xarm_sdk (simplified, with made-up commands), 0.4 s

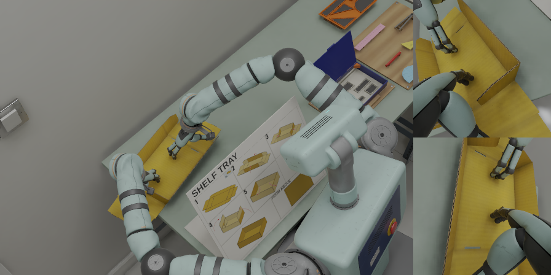R 586 -42 878, -19 -36 -91, 58 71 -40, 81, tips 13 -31 89, 18 110 90, 3 111 91. L 609 178 876, -7 37 -93, -18 91 37, 81, tips 13 31 89, 18 -110 90, 3 -111 90. Base. Camera -54 661 2340, 36 -43 -83, -82 -57 -6
right.set_servo_cartesian([585.6, -41.6, 878.4, -156.2, 4.1, 142.7])
right.set_gripper_position(850)
right.move_thumb(13.2, -31.3, 89.3)
right.move_index(18.1, 109.9, 89.8)
right.move_middle(3.3, 110.7, 90.8)
left.set_servo_cartesian([608.9, 177.8, 875.8, 158.0, 0.0, -168.5])
left.set_gripper_position(850)
left.move_thumb(13.2, 30.9, 88.7)
left.move_index(18.2, -109.8, 89.7)
left.move_middle(3.4, -111.3, 89.5)
base.move(0.0, 0.0, 0.0)

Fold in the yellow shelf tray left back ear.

right.set_servo_cartesian([584.1, -43.8, 871.5, -154.0, 3.8, 142.9])
right.move_thumb(13.3, -31.6, 89.1)
right.move_index(17.7, 109.7, 90.3)
right.move_middle(3.3, 109.5, 93.0)
left.set_servo_cartesian([609.4, 180.2, 866.4, 157.9, -0.1, -168.5])
left.move_thumb(13.3, 31.0, 88.5)
left.move_index(17.4, -110.2, 89.5)
left.move_middle(3.5, -110.6, 91.0)
base.move(0.1, 0.1, 0.0)
